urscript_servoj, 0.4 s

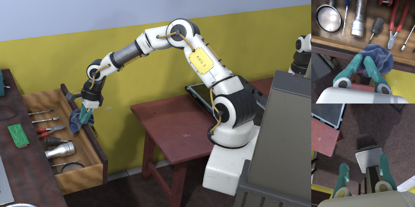R joints -26 26 -1 100 0 55 26, 445 8 391, 0 0 -100, 0 -100 0, 72. L joints 57 53 -36 87 24 39 39, 91 681 289, -19 18 -97, 71 71 0, 5. Torso joints 505. Camera -1049 112 1226, 80 22 -56, 32 -94 9
servoj([-0.4615, 0.4458, -0.0134, 1.7374, 0.0039, 0.9531, 0.4463]) # right
rq_move(0) # right
servoj([0.9940, 0.9246, -0.6207, 1.5201, 0.4253, 0.6866, 0.6753]) # left
rq_move(239) # left
set_torso([0.505])

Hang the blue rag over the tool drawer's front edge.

servoj([-0.4610, 0.4451, -0.0133, 1.7385, 0.0043, 0.9524, 0.4455]) # right
servoj([0.9911, 0.9046, -0.6289, 1.5278, 0.4182, 0.6989, 0.6718]) # left
rq_move(249) # left
